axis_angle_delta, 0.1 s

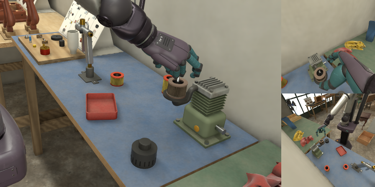R 522 -111 225, 53 28 -80, 50 -87 2, 77, tips 15 1 124, 24 93 126, 6 92 126, -10 41 66, -21 39 60. Camera 11 -554 507, 59 65 -48, 77 -63 8

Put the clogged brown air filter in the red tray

position: 0.9 0.1 0.2; rotation: 0.29 -0.03 -0.96 4.7; gripper: 7.7; thumb: 0.0 0.0 0.0; ring: 0.0 0.0 0.0; little: 0.0 0.0 0.0
